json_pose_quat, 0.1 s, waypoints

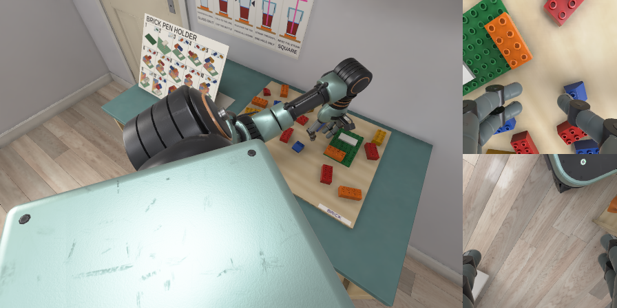R 249 -332 608, 0 0 -100, 34 94 0, 126, tips 0 -75 146, 12 74 147, -12 74 147. L 519 413 881, 2 1 -100, -100 -3 -2, 38, tips 0 28 145, 12 -27 147, -12 -27 146. Base. Head 71 55. Camera 76 68 1452, 19 54 -82, 94 -33 0
{"right": {"position": [0.249, -0.332, 0.608], "rotation": [0.001, -0.175, -0.985, 0.000], "gripper": 0.126, "thumb": [0.000, -0.075, 0.146], "index": [0.012, 0.074, 0.147], "middle": [-0.012, 0.074, 0.147]}, "left": {"position": [0.519, 0.413, 0.881], "rotation": [0.010, -0.719, 0.695, -0.002], "gripper": 0.038, "thumb": [0.000, 0.028, 0.145], "index": [0.012, -0.027, 0.147], "middle": [-0.012, -0.027, 0.146]}, "base": [0.000, 0.000, 0.000], "head": [1.235, 0.968]}

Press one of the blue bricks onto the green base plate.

{"right": {"position": [0.249, -0.332, 0.607], "rotation": [0.000, -0.179, -0.984, 0.000]}, "left": {"position": [0.487, 0.453, 0.880], "rotation": [0.005, -0.565, 0.825, -0.006], "gripper": 0.037, "thumb": [0.000, 0.028, 0.146]}, "base": [0.000, 0.001, -0.001], "head": [1.231, 0.967]}
